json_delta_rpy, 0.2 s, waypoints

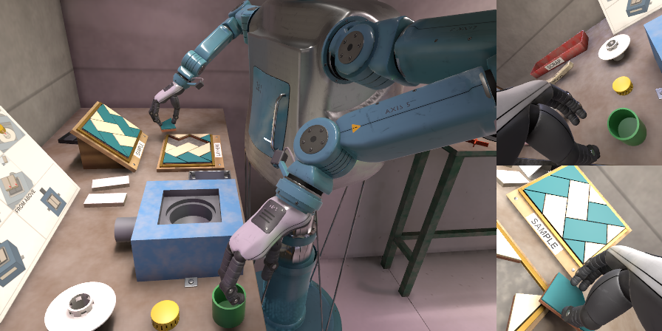R 311 -424 66, 1 -1 -100, 100 -4 1, 33, tips 14 25 124, 24 72 126, 6 75 125. L 328 394 112, 0 0 -100, -95 -30 0, 42, tips 15 -18 124, 23 -75 125, 7 -75 126. Base. Camera 481 707 490, -35 -81 -47, -92 38 5

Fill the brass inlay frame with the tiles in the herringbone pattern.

{"right": {"position": {"x": -5.3, "y": 45.5, "z": -4.0}, "rotation": {"roll": 0.2, "pitch": 0.2, "yaw": 16.3}, "grip": 0.20, "thumb": {"thumb_x": 2.4, "thumb_y": 15.1, "thumb_z": -3.9}, "index": {"index_x": -1.1, "index_y": -8.9, "index_z": -1.9}, "middle": {"middle_x": -0.3, "middle_y": -6.8, "middle_z": -1.8}}, "left": {"position": {"x": 0.4, "y": 0.0, "z": 0.6}, "rotation": {"roll": 0.2, "pitch": -0.2, "yaw": -0.7}, "thumb": {"thumb_x": 0.1, "thumb_y": 0.3, "thumb_z": 0.0}, "index": {"index_x": -0.1, "index_y": 0.7, "index_z": 0.1}}, "base": {"forward": -0.2, "left": 0.4, "turn_left": 0.0}}
